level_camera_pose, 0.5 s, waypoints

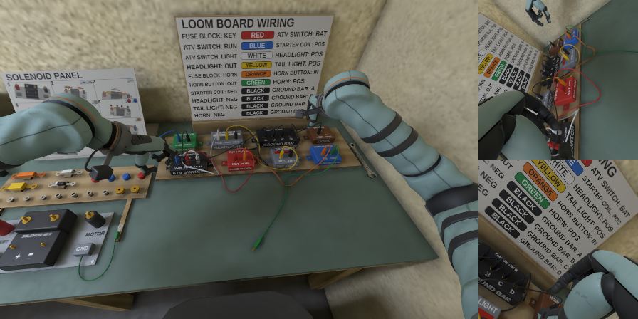R 210 346 464, 4 98 19, 9 -19 98, 12, tips 13 22 104, 13 57 105, 5 37 63. L -185 361 295, 0 100 0, -74 0 -68, 10, tips 15 -23 91, 15 -56 92, 5 -36 62. Base. Head -5 43. Camera 546, 1 75 67, 100 -1 0
R552587366504598519509481598012t500500500i500500500m500500500 L454590324500600500426500432010t500500500i500500500m500500500 B500500500 E500500

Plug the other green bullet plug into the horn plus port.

R529581362494594534485466593013i499500500 L473598314500600500405500469011t500501500m499500500
